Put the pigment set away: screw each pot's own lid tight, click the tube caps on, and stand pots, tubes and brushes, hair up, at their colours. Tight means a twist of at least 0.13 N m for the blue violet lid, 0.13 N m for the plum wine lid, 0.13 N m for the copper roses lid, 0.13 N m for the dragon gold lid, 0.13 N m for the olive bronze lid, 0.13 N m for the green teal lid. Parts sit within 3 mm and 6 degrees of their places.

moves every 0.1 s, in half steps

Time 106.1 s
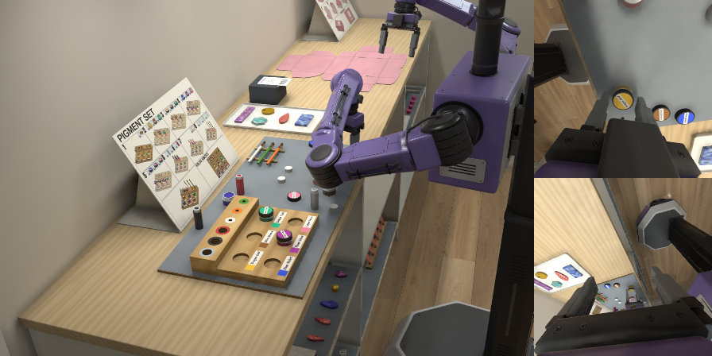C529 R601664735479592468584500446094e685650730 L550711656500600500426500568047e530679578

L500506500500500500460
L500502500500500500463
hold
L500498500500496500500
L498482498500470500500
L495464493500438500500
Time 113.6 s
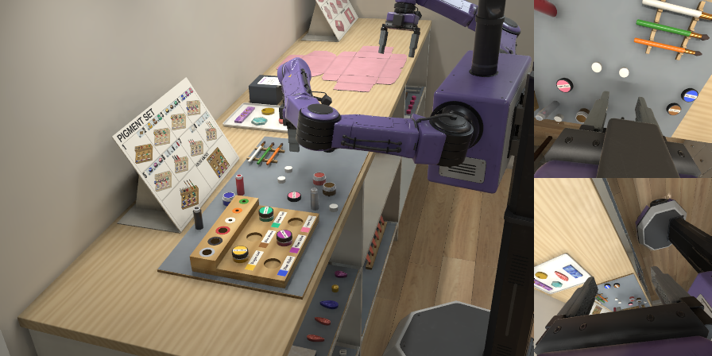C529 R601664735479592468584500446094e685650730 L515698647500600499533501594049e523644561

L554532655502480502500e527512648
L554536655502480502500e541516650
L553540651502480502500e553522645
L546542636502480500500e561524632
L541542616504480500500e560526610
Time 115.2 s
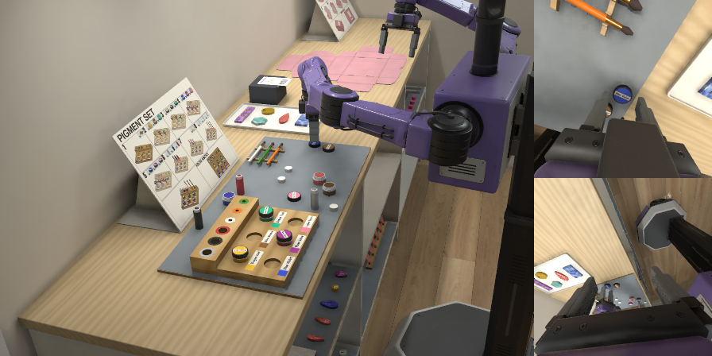C529 R601664735479592468584500446094e685650730 L529712686500600500509500600049e540651603

L498538500
L500532500
L500524498
L500514498
L500508500500500500460
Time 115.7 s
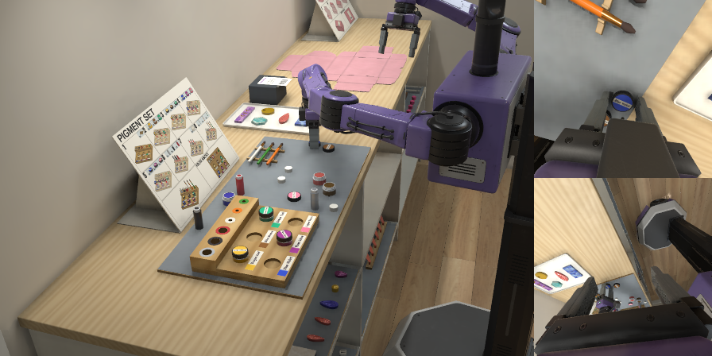C529 R601664735479592468584500446094e685650730 L529717686500600500509500600049e540653603

L500502500500500500460
L500500500500500500463
hold
L500496500500496500500
L498482496500484500500e496494498
L493462491500470500500e493482491
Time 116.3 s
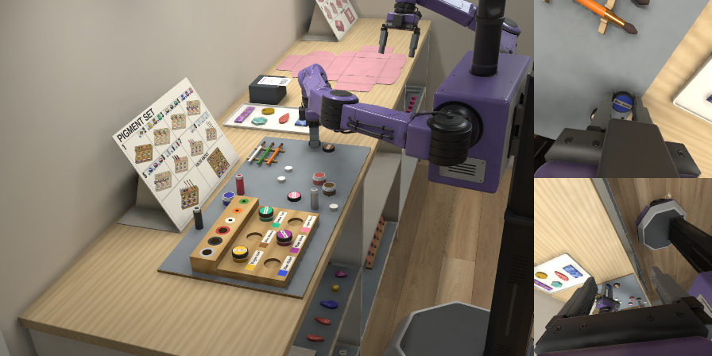C529 R601664735479592467584500446094e685650730 L529717686500600500507500600037e540653603

L481436474500460500500e479466469
L465420454500456500500
L442414427500454500500
L425420403500454500500e452446408
L411432385500452500500e452452394
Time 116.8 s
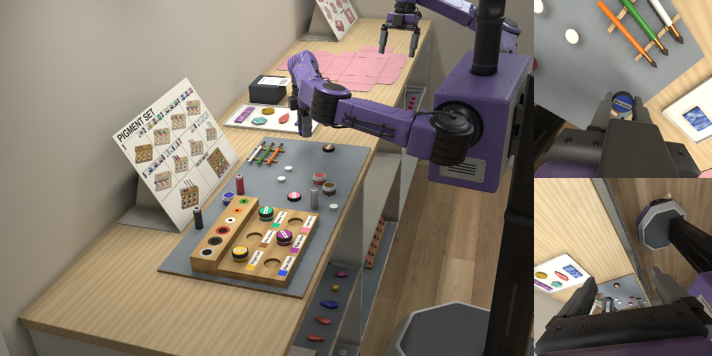C529 R601664735479592467584500446094e685650730 L521702676499600501478499598037e533644593

L404446374498452500500e457464388
L401458369498452498500e465472387
L399468365498454498500e470480392
L397476365498452498500e480482393
L395484363498452500500e486488398
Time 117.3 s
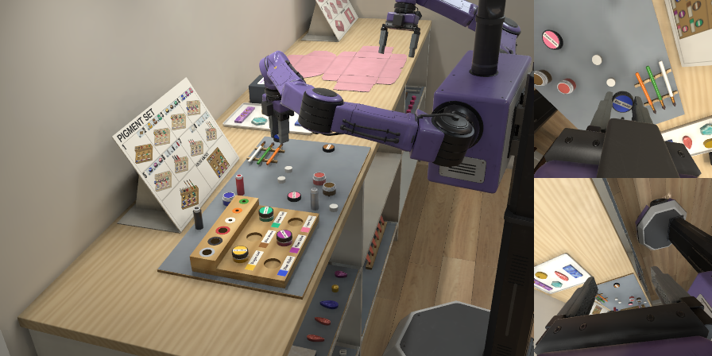C529 R601664735479592467584500446094e685650730 L499693649500600500445499584037e526638571

L395490363498452500500e491494404
L395496363500452500500e492502412
L397500365500454500500e497504419
L397506365500454500500e501510426
L397512365498452500500e504514436
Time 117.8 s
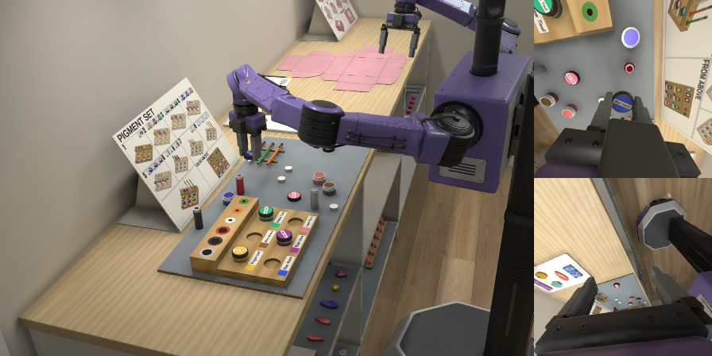C529 R601664735479592467584500446094e685650730 L478693622500600501421500561037e524638553

L401520369498452500500e502518450
L420536394498452500500
L441550423500456502500
L467554456500468502500
L484548478
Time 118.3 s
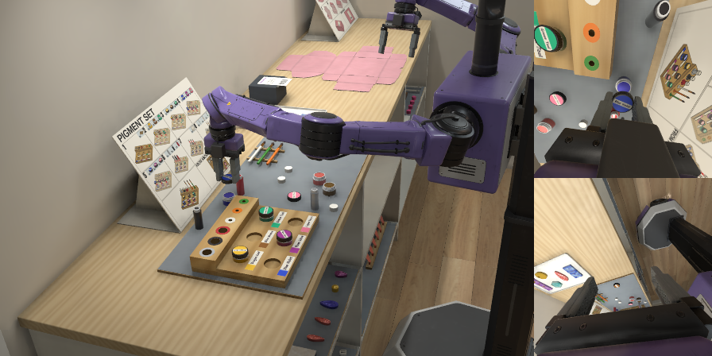C529 R601664735479592468584500446094e685650730 L464701605500600500407500536037e524642546

L495532493
L498516498
hold
hold
hold
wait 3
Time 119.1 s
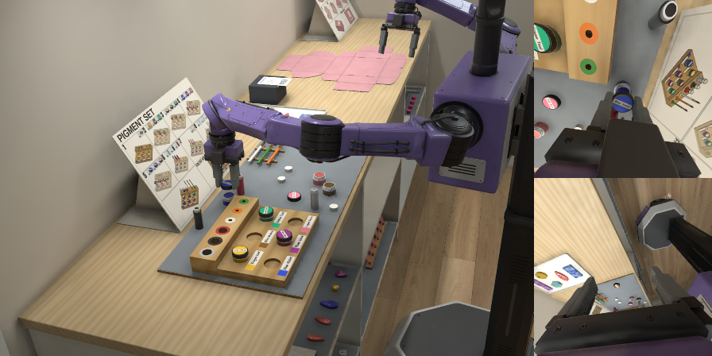C529 R601664735479592468584500446094e685650730 L464704604500600500406500535037e524643546

L500512500
L500522500
L500532500502500500500
L500536500
L500534500e498520496
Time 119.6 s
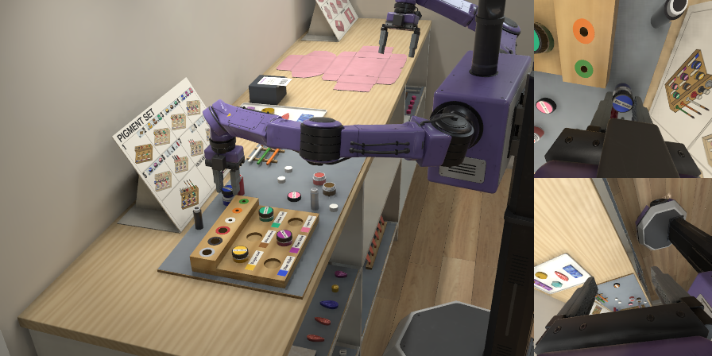C529 R601664735479592468584500446094e685650730 L464709604500600501406500535037e524645546

L500530500500504502500
L500522500500530502500
L500516500500562500500
L500510500500598500500e498520498
L500510500500622500500e498526496
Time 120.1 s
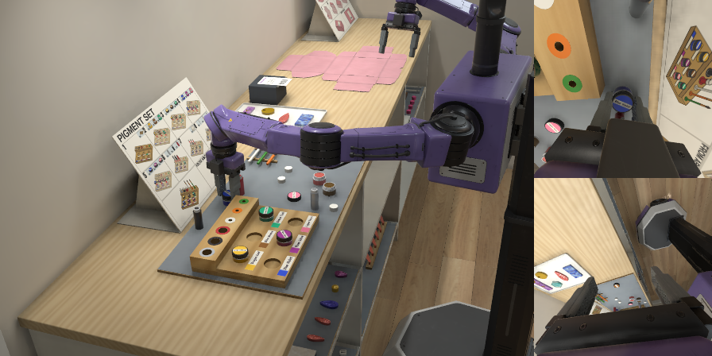C529 R601664735479592468584500446094e685650730 L464712604499600501424499565037e523648545

L500510500500636498500e498526500
L500510500500642498500e498522502
L500510500500644498500e498524502
L500510500500646500500e498520502
L500510500500646500500e498522500
